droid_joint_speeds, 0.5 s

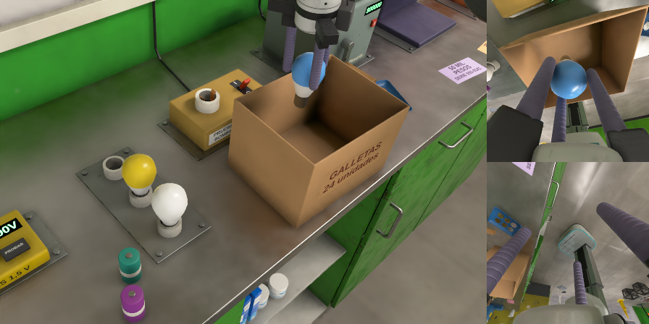R joints 148 -5 -34 86 46 -83 -12, 608 -440 1143, 0 0 -100, 0 -100 0, 116. L joints 146 -2 10 80 22 -77 47, 669 132 1105, -1 -7 -100, 27 -96 7, 58. Torso joints 737. Camera 100 564 1595, 60 -35 -72, -41 -91 10

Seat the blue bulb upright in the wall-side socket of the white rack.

[0.00, 0.00, 0.00, 0.00, 0.00, 0.00, 0.00, 0.00, 0.02, 0.26, -0.19, -0.22, 0.01, -0.31, -0.03, 0.52, 0.000]
